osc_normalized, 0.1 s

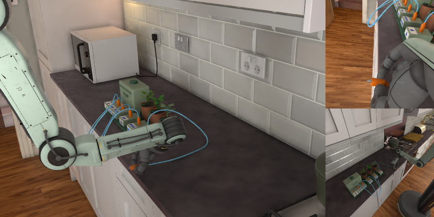R 448 -41 27, -37 26 -89, 58 82 0, 0, tips 21 42 128, 27 69 130, 8 54 75, -14 51 67. Base. Camera -238 -924 711, 64 67 -38, 71 -70 -6

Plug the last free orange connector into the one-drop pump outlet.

[0.041, 0.118, 0.071, -0.033, -0.052, 0.001, 1.00, 0.004, 0.011, -0.010, 0.002, -0.013, -0.009, 0.000, 0.000, 0.000, 0.000, -0.004, 0.007, 0.000, 0.000, 0.000]
